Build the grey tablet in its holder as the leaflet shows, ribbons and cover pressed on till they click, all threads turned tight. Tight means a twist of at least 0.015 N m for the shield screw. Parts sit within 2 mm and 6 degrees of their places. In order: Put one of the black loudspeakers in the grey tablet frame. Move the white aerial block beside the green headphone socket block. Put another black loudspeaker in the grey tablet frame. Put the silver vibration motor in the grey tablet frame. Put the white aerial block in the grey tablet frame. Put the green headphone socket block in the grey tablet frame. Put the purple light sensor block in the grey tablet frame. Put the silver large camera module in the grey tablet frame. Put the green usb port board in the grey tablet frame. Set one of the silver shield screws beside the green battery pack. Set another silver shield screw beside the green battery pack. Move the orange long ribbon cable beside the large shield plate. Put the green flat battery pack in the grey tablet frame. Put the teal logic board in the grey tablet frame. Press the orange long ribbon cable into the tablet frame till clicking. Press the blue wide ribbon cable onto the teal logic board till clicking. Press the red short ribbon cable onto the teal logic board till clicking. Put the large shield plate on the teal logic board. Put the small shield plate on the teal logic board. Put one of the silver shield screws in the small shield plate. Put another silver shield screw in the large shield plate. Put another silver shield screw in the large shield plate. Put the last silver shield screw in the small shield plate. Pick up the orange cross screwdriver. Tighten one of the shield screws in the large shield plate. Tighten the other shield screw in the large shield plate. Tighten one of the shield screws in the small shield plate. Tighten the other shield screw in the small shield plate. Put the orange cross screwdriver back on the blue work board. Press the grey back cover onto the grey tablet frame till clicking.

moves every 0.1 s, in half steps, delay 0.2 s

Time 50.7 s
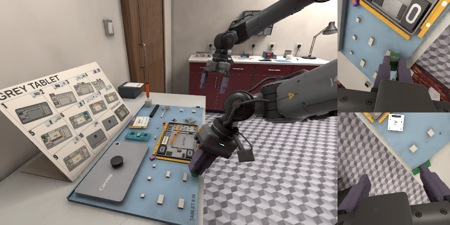C528 R546569428480596481430500571094e631472423 L513593333454588492588547508016e558494271

L461494606495516464500
L461498608497518462500
L463500606499518462500
L463500608499518462500
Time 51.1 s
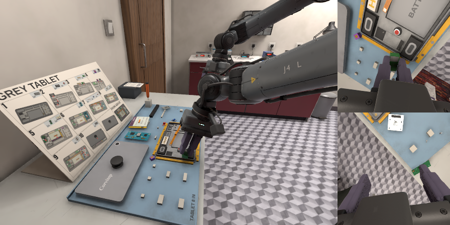C528 R546569428480596481430500571094e631472423 L507590350471595492596529498016e553499281

L463508604499518464500
L466516593501516468500
L478520570502512476500
L486518545503508484500
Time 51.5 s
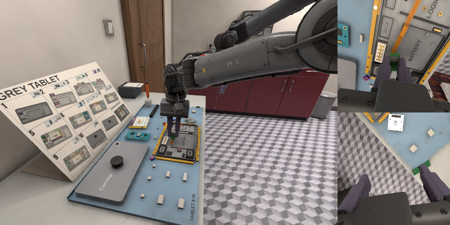C528 R546569428480596481430500571094e631472423 L498591373498600493599501485016e552505310

L494512521
hold
L500500500500500500500
hold
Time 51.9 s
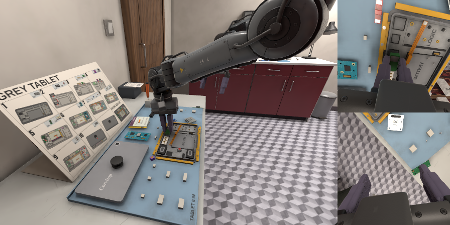C528 R546569428480596481430500571094e631472423 L495595385511599494597488478016e544503326

hold
hold
hold
L500508498
L500516498
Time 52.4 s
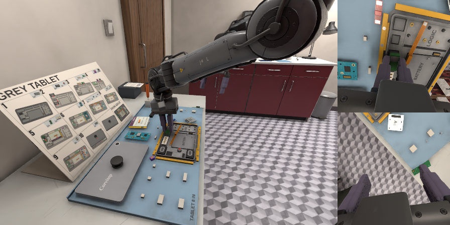C528 R546569428480596481430500571094e631472423 L495595385511599494597488478016e544503326

hold
hold
L500502500
hold
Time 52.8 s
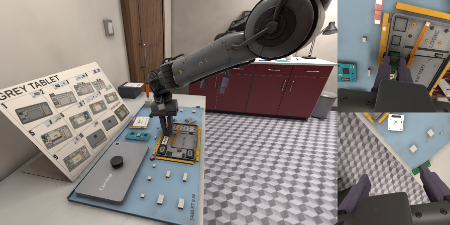C528 R546569428480596481430500571094e631472423 L495597384511599494597488478016e544503327

hold
hold
L498502500
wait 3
L498500500500500500510
L498500500500500500505
hold
hold
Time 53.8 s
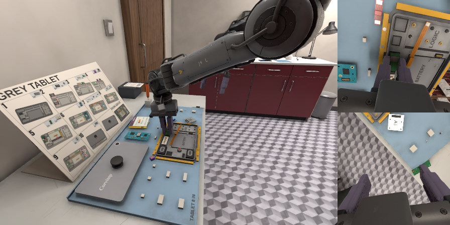C528 R546569428480596481430500571094e631472423 L495597384512599494597487478016e543503327

L498502500
hold
hold
hold
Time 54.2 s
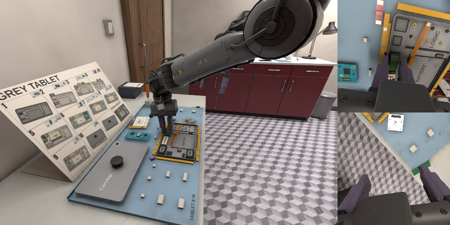C528 R546569428480596481430500571094e631472423 L495597384511599494597488478021e543503327

L500486500
L498472498500502500500
L490476483502510502497
L482486461504524502500
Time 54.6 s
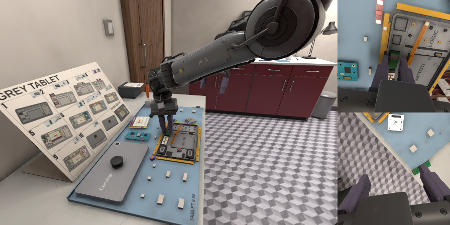C528 R546569428480596481430500571094e631472423 L495595384511599494597488478021e544503327

L473488428507542505500
L465488405509558507500
L462488391509564507500
L461484395507564507500
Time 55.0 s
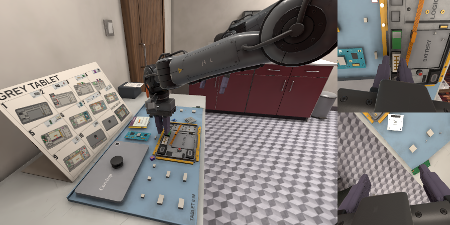C528 R546569428480596481430500571094e631472423 L490591373507600496589492455018e546505318

L468486416505552508500e511496447
L477492440503536506500
L489496471502520502500
L495498490
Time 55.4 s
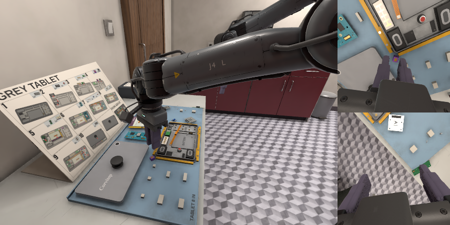C528 R546569428480596481430500571094e631472423 L482588352500600499562499422018e549504303

hold
hold
L500514500
L500528500500498500500
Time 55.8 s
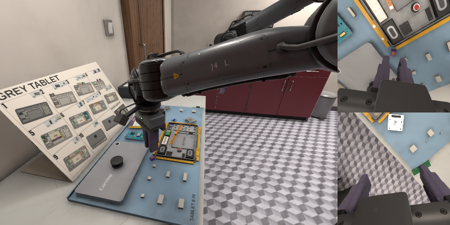C528 R546569428480596481430500571094e631472423 L482588350500600500557500418018e549504301

L500538500
L500542502
L498532500
L500520500
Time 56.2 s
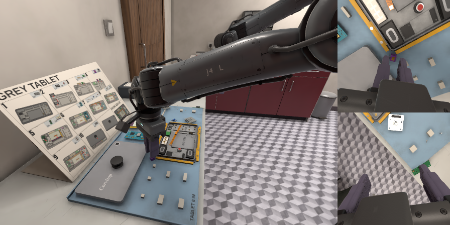C528 R546569428480596481430500571094e631472423 L482594350500600499558500419018e547504301

hold
L500502500
L500500500500500500496
L500500500
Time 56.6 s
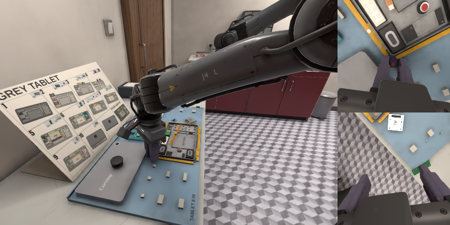C528 R546569428480596481430500571094e631472423 L481598350500600500558500419018e544504301

L500500500
hold
L500500500500500500496
hold
L500500500500500500497
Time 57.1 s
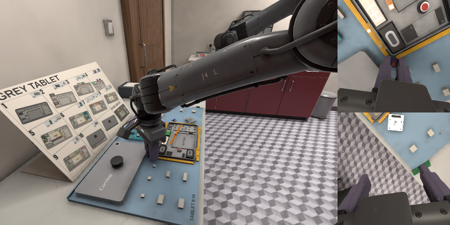C528 R546569428480596481430500571094e631472423 L481598350500600500558500419012e544504301

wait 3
L500484500
L500470502500498500500
L505470512500494500500
L511476529500486500500
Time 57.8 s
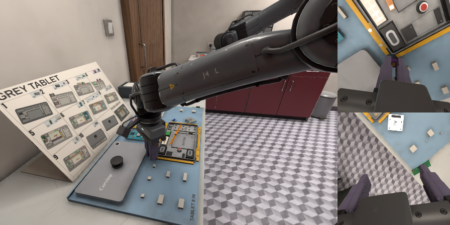C528 R546569428480596481430500571094e631472423 L481596350500600500558500419011e545504301

L522482564500470500500
L533488597500456500500
L540496615500448500500
L538500615500446500500
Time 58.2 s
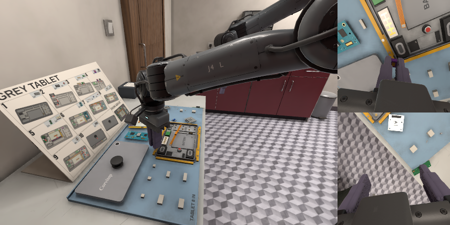C528 R546569428480596481430500571094e631472423 L485591360500600500571500430011e548504304

L538506609500448500500
L535514601500452500500
L527518578498464502500
L517518551500476502500
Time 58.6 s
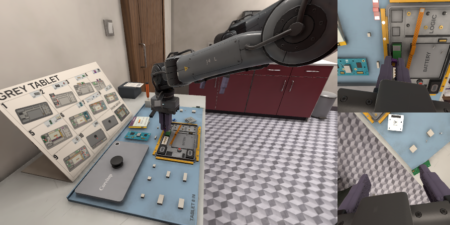C528 R546569428480596481430500571094e631472423 L494592385500600500593500463011e547505317

L508512523500488500500
hold
hold
hold
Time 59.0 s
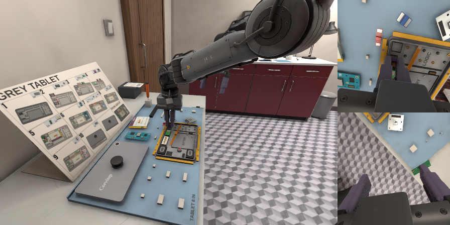C528 R546569428480596481430500571094e631472423 L497595395500600499598500479011e545503327

L502506498504502498500
L500512498506502497500
L500514498
L500510502
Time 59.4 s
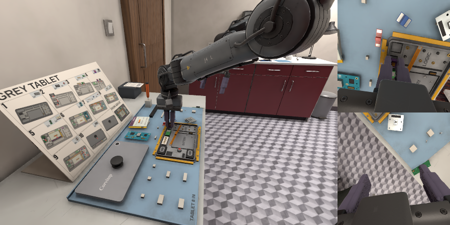C528 R546569428480596481430500571094e631472423 L497596394501600501597499478011e545503327

hold
hold
hold
L500502498500502500505
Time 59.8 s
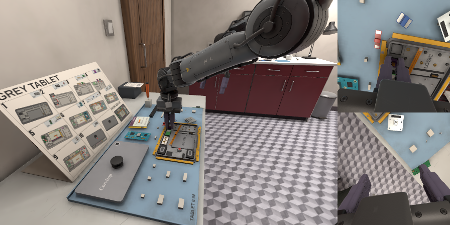C528 R546569428480596481430500571094e631472423 L497597395501600501597500477011e545503328

hold
hold
hold
hold
hold
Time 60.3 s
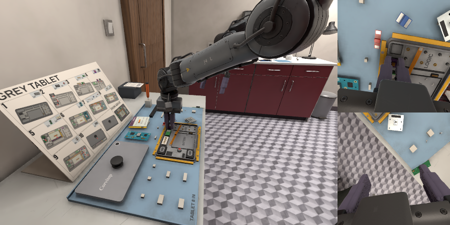C528 R546569428480596481430500571094e631472423 L497597395501600501597500477011e545503328

hold
hold
L498486500
L498472496500498500511
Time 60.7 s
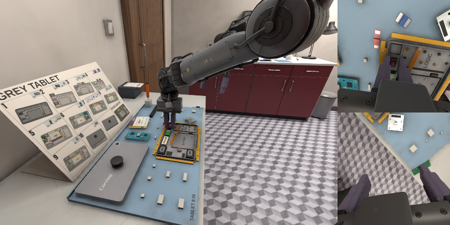C528 R546569428480596481430500571094e631472423 L497597395501600501597500477016e545503328

L499472484
L499480464
L500490428e536508451
L499494398
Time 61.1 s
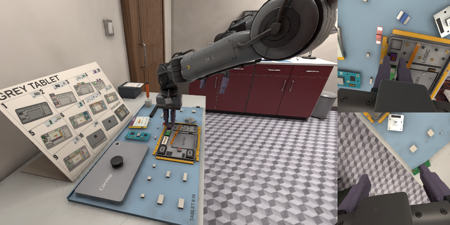C528 R546569428480596481430500571094e631472423 L497593393501600502597500477016e547504325

L500498384498498500500
L495498382
L496500384
L497500382500498500500
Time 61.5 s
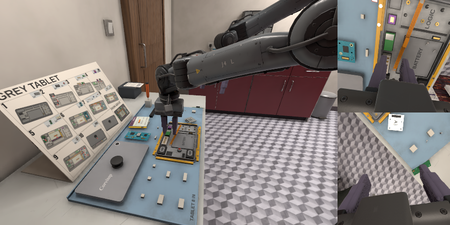C528 R546569428480596481430500571094e631472423 L496591373501600501598499478027e556505312

L497500382
L498500384
L498500384498498500500e545490484
L497500382
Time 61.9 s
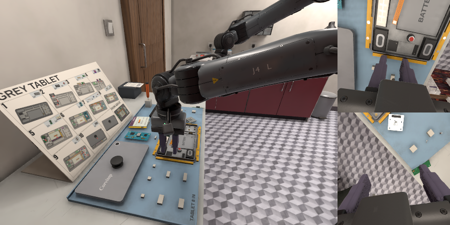C528 R546569428480596481430500571094e631472423 L496591347501600501598500479027e567503301

L498500384500498500500
L495498382500498502500
L497498382498498502500
L498498386498498500500
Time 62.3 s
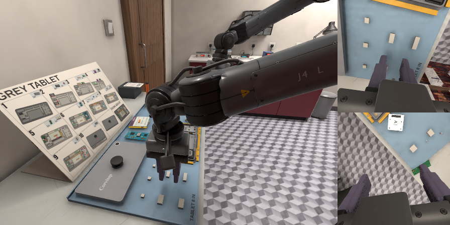C528 R546569428480596481430500571094e631472423 L495591321501600501598500480027e575501299

L498498408
L498500436
L499500466
hold
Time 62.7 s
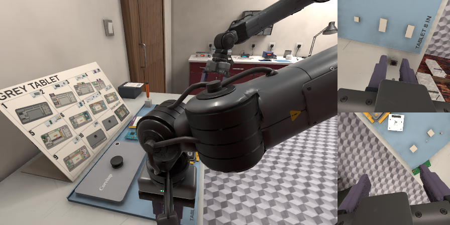C528 R546569428480596481430500571094e631472423 L495590297500600500598500481027e576501298

hold
hold
L502514500498498500500
L502530500
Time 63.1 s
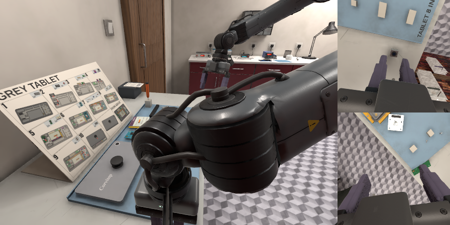C528 R546569428480596481430500571094e631472423 L494590292500600500598500481027e575501298

L502540500e489500489
L500540500
L500532502
L500520500
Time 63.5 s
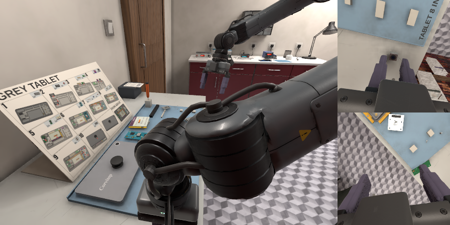C528 R546569428480596481430500571094e631472423 L495596292500600499598500482027e574501295

hold
hold
L500500500500500500496
hold
